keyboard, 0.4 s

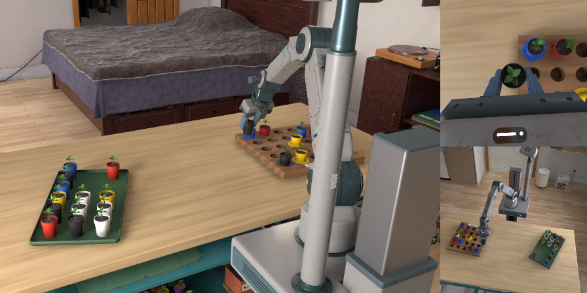R 124 668 1746, -26 87 42, 86 1 50, 40. Base. Camera 779, 1 40 92, 100 -3 0

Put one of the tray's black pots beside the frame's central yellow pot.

> d88 f10 w44 e5 x40
